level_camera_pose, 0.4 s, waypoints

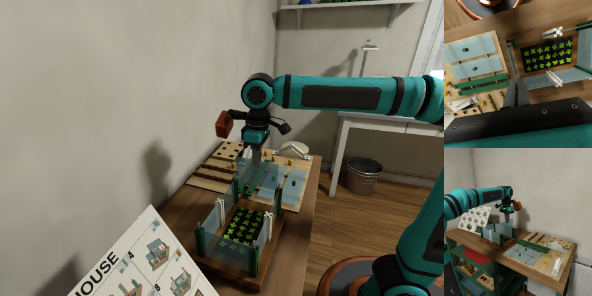R 90 407 658, 0 100 -1, -42 -1 -91, 3. Camera 620, -2 47 88, 100 4 0
R523602415500600499458499409003

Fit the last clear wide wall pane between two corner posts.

R523619414500600499458500409005
